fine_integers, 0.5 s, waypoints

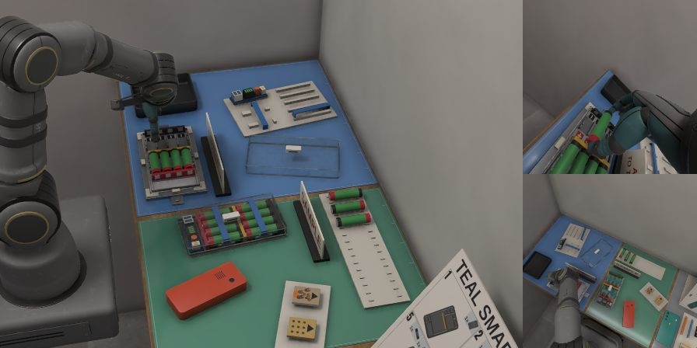R 288 302 72, 0 0 -100, 4 100 0, 40, tips 14 4 104, 13 75 105, 6 38 54. Base. Camera 223 -973 1043, 16 74 -66, 98 -21 1
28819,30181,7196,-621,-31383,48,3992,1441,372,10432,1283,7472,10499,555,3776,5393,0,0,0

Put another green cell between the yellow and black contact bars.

27829,31088,5612,6,-31374,-57,2490,1333,1171,10432,1271,6845,10535,557,3778,5383,-6,2,0
